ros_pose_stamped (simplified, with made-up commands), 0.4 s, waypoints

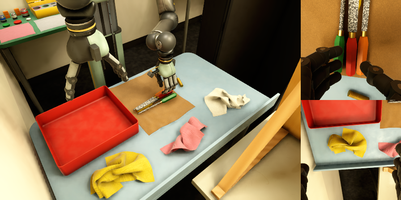R 548 -308 363, 0 0 -100, 0 100 0, 126, tips 0 -75 145, 23 74 147, 0 74 147, -23 74 147. L 418 42 72, 0 0 -100, -100 0 0, 27, tips 0 23 145, 23 -21 147, 0 -22 147, -23 -21 146. Base. Camera 974 -440 714, -58 41 -70, 60 80 -2
right_pose: {position: {x: 0.5484, y: -0.3081, z: 0.3625}, orientation: {x: 0.000, y: -1.000, z: -0.001, w: 0.001}}
right_gripper: {position: 0.1261}
right_thumb: {thumb_x: 0.0000, thumb_y: -0.0753, thumb_z: 0.1451}
right_index: {index_x: 0.0230, index_y: 0.0736, index_z: 0.1467}
right_middle: {middle_x: 0.0000, middle_y: 0.0736, middle_z: 0.1467}
right_ring: {ring_x: -0.0230, ring_y: 0.0736, ring_z: 0.1467}
left_pose: {position: {x: 0.4180, y: 0.0423, z: 0.0717}, orientation: {x: -0.708, y: 0.706, z: -0.002, w: 0.001}}
left_gripper: {position: 0.0271}
left_thumb: {thumb_x: 0.0000, thumb_y: 0.0233, thumb_z: 0.1452}
left_index: {index_x: 0.0230, index_y: -0.0211, index_z: 0.1466}
left_middle: {middle_x: 0.0000, middle_y: -0.0215, middle_z: 0.1469}
left_ring: {ring_x: -0.0230, ring_y: -0.0213, ring_z: 0.1463}
base: {forward: 0.0000, left: 0.0000, turn_left: 0.000}

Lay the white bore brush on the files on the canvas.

right_pose: {position: {x: 0.5482, y: -0.3081, z: 0.3626}, orientation: {x: 0.000, y: -1.000, z: -0.001, w: 0.001}}
left_pose: {position: {x: 0.3809, y: 0.0935, z: 0.0791}, orientation: {x: -0.541, y: 0.841, z: -0.001, w: 0.000}}
left_gripper: {position: 0.0268}
left_thumb: {thumb_x: 0.0000, thumb_y: 0.0243, thumb_z: 0.1452}
left_index: {index_x: 0.0230, index_y: -0.0226, index_z: 0.1466}
left_middle: {middle_x: 0.0000, middle_y: -0.0221, middle_z: 0.1468}
left_ring: {ring_x: -0.0230, ring_y: -0.0228, ring_z: 0.1463}
